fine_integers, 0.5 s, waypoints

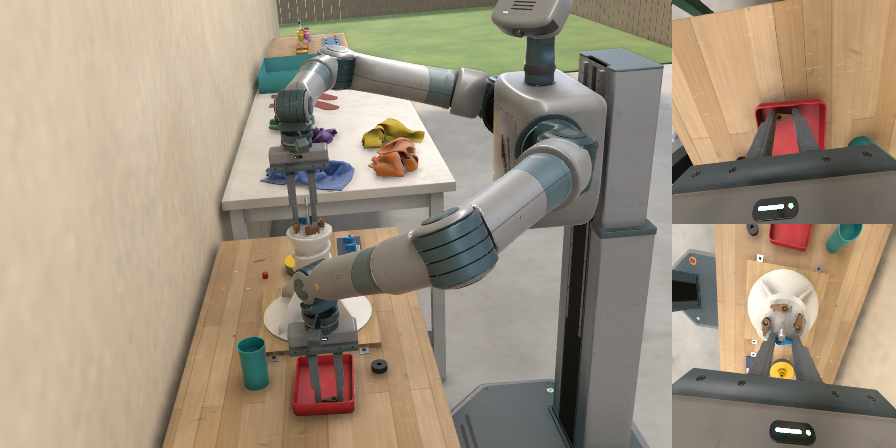R 583 7 260, 0 0 -100, 100 2 0, 31. L 550 362 23, 0 0 -100, 100 2 0, 31. Base. Camera 496 1434 869, 1 -91 -41, -100 2 -8
58262,653,25981,21967,22405,-1,3073,55041,36152,2292,-21933,-22465,49,3085,0,0,0

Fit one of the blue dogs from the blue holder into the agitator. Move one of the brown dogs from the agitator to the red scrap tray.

58189,628,25888,21868,22496,-16,4572,55043,36106,2260,-21929,-22463,48,4585,1,-6,-3
